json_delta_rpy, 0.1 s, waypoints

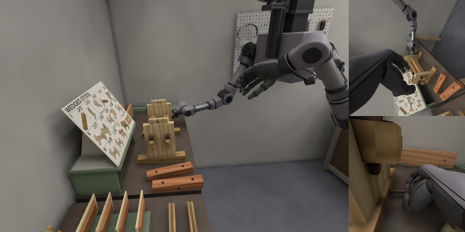R 684 -336 812, 51 32 -80, 77 -59 25, 0, tips 15 35 108, 21 54 110, 5 45 63, -12 42 56, -28 40 51. L 525 277 1204, 67 -25 -70, 35 94 0, 46, tips 15 -16 124, 23 -77 125, 5 -77 125, -14 -78 122, -35 -78 109. Base. Camera 1017 775 1416, -34 -85 -40, -92 39 -5

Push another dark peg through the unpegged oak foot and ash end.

{"right": {"position": {"x": 2.2, "y": 7.8, "z": -0.1}, "rotation": {"roll": -0.1, "pitch": 0.0, "yaw": 0.0}, "thumb": {"thumb_x": 1.2, "thumb_y": 4.2, "thumb_z": -1.9}, "index": {"index_x": 0.1, "index_y": -3.7, "index_z": -2.2}, "middle": {"middle_x": 0.0, "middle_y": 0.0, "middle_z": -0.1}, "ring": {"ring_x": 0.2, "ring_y": -0.3, "ring_z": 0.7}, "little": {"little_x": 0.3, "little_y": -0.3, "little_z": 0.5}}, "left": {"position": {"x": 0.0, "y": -0.1, "z": -0.2}, "rotation": {"roll": -0.4, "pitch": 0.6, "yaw": -0.1}, "thumb": {"thumb_x": 0.1, "thumb_y": 0.1, "thumb_z": 0.0}, "index": {"index_x": 0.1, "index_y": 0.2, "index_z": 0.0}, "middle": {"middle_x": 0.0, "middle_y": -0.3, "middle_z": -0.2}, "ring": {"ring_x": 0.2, "ring_y": 0.0, "ring_z": 0.0}, "little": {"little_x": 0.3, "little_y": 0.5, "little_z": 0.3}}, "base": {"forward": 0.1, "left": 0.3, "turn_left": 0.0}}
